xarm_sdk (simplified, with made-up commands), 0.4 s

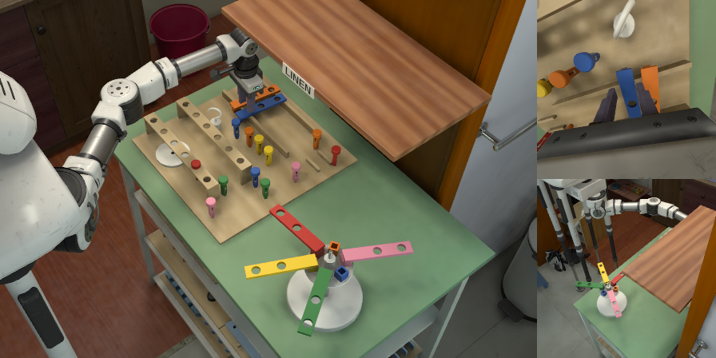R 873 244 76, 0 0 -100, 10 100 0, 35. Camera 84 -879 1411, 39 50 -77, 80 -61 1
arm.set_servo_cartesian([872.7, 244.3, 75.6, 179.8, 0.2, 174.3])
arm.set_gripper_position(272)

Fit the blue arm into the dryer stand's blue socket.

arm.set_servo_cartesian([872.9, 244.2, 71.6, 179.7, 0.3, 174.1])
